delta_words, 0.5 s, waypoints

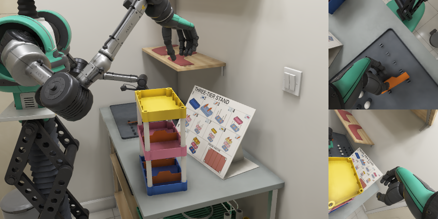R 36 174 964, 10 99 12, 65 -16 74, 29, tips 15 25 124, 21 69 125, 4 69 125, -12 70 122, -28 72 109. L -158 631 1627, -19 75 64, -20 -66 72, 24, tips 15 -28 124, 24 -66 126, 6 -67 125, -10 -40 67, -21 -39 60. Base. Camera 694, -1 34 94, 100 4 0

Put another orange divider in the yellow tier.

R right 0 open 1t500500500i500500500m500500500r500500500l500500500 L left 2 down 26 away 29 tipaway 1 close 1t500500500i500500500m500500500r500500499l501501499 B500500500
